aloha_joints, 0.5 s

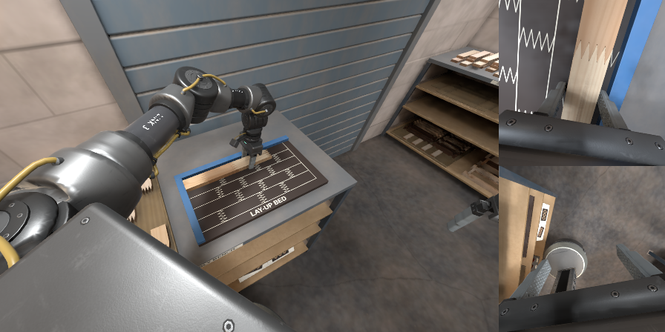R joints 120 42 -122 108 -72 17 153, 506 -330 231, 0 0 -100, 0 -100 0, 110. L joints 87 20 -119 54 -72 15 93, 612 317 37, -12 7 -99, 55 84 0, 54. Torso joints 804. Base. Head 29 49. Camera 119 38 647, 58 32 -75, 48 -88 0
[1.526, 0.350, -2.069, 0.943, -1.262, 0.268, 1.618, 0.49, 2.086, 0.729, -2.133, 1.883, -1.262, 0.297, 2.663, 1.00, 0.804, 0.000, 0.000, 0.000, 0.502, 0.847]

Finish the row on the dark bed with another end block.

[1.666, 0.586, -2.080, 1.444, -1.218, 0.150, 1.717, 0.51, 2.088, 0.729, -2.132, 1.884, -1.265, 0.299, 2.664, 1.00, 0.803, 0.000, 0.000, -0.001, 0.502, 0.847]
